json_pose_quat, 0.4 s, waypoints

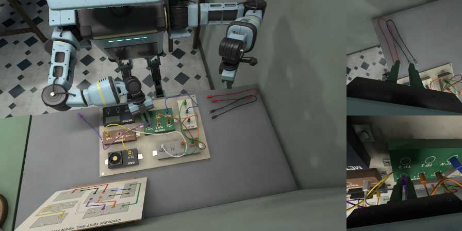R 478 25 68, 60 16 -78, -26 97 0, 11. L 410 432 216, 13 23 -96, 87 -49 -1, 25. Base. Camera 838 93 932, -40 7 -91, 16 99 0
{"right": {"position": [0.478, 0.025, 0.068], "rotation": [0.328, -0.121, 0.936, 0.043], "gripper": 0.011}, "left": {"position": [0.410, 0.432, 0.216], "rotation": [0.071, -0.857, -0.498, -0.114], "gripper": 0.025}, "base": [0.000, 0.000, 0.000]}

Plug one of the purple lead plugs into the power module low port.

{"right": {"position": [0.478, 0.025, 0.056], "rotation": [0.320, -0.121, 0.939, 0.042], "gripper": 0.000}, "left": {"position": [0.411, 0.433, 0.216], "rotation": [0.069, -0.860, -0.494, -0.111]}, "base": [0.001, 0.000, 0.000]}
